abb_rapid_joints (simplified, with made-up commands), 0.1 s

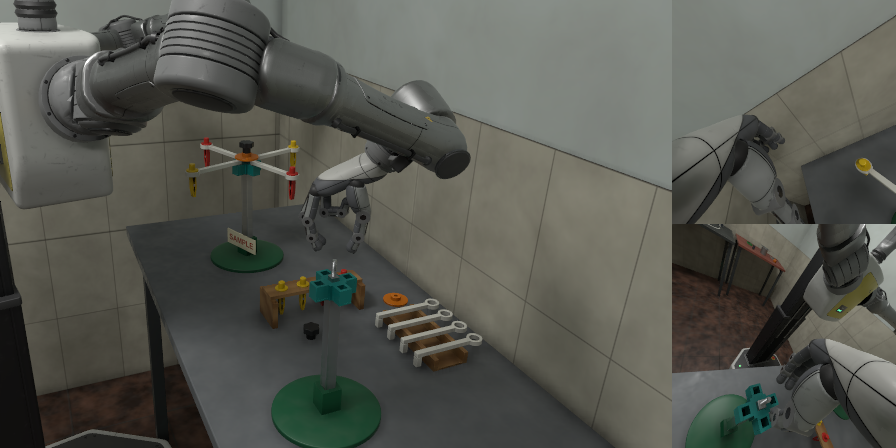R joints 77 113 -100 101 -47 91 46, 326 -511 320, 1 -1 -100, -60 80 -1, 35, tips 14 26 134, 25 77 136, 7 76 135, -11 44 71. L joints 68 62 -44 119 62 -93 64, 657 230 432, 0 0 -100, -100 0 0, 104, tips 9 10 133, 25 -112 135, 7 -113 135, -11 -113 131. Torso joints 766. Base. Camera -200 -1175 705, 57 72 -39, 80 -60 5
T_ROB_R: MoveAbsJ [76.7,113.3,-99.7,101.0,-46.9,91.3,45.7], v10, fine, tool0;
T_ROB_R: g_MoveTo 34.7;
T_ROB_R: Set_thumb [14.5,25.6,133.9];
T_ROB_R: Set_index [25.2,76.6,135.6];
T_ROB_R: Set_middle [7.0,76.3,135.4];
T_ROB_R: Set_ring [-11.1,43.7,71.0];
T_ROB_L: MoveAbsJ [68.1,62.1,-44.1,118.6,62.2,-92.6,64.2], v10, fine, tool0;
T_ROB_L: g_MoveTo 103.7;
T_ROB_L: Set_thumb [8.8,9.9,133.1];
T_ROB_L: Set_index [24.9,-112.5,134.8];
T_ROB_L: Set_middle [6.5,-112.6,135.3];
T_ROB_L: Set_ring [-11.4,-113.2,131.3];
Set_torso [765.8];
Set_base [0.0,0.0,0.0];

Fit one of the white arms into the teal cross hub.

T_ROB_R: MoveAbsJ [76.3,109.0,-98.9,98.5,-44.0,88.5,51.4], v200, fine, tool0;
T_ROB_R: g_MoveTo 27.5;
T_ROB_R: Set_thumb [14.5,27.6,133.9];
T_ROB_R: Set_index [25.2,70.6,135.6];
T_ROB_R: Set_middle [7.0,71.3,135.4];
T_ROB_R: Set_ring [-11.1,43.4,70.9];
T_ROB_L: MoveAbsJ [68.1,61.9,-44.2,118.4,62.1,-92.5,64.0], v20, fine, tool0;
Set_base [0.0,-0.2,0.0];
